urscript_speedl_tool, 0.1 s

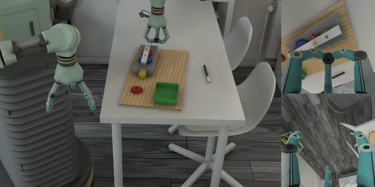R -225 813 1067, 0 100 0, 83 0 56, 142, tips 0 -82 147, 71 41 147, -71 41 147. L 80 920 1663, -1 100 0, 12 0 99, 24, tips 0 20 131, 17 -10 131, -17 -10 131. Camera 1030, 0 59 81, 100 -1 0

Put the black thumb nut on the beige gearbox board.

speedl(in_tool([0.000, 0.000, 0.000, 0.00, 0.00, 0.00]), a=5) # right
rq_move(0) # right
set_thumb([0.000, 0.000, 0.000]) # right
set_index([0.000, 0.000, 0.000]) # right
set_middle([0.000, 0.000, 0.000]) # right
speedl(in_tool([-0.079, 0.104, 0.007, 0.00, 0.01, 1.90]), a=5) # left
rq_move(241) # left
set_thumb([0.000, -0.011, 0.000]) # left
set_index([-0.010, 0.010, 0.000]) # left
set_middle([0.000, 0.000, 0.000]) # left
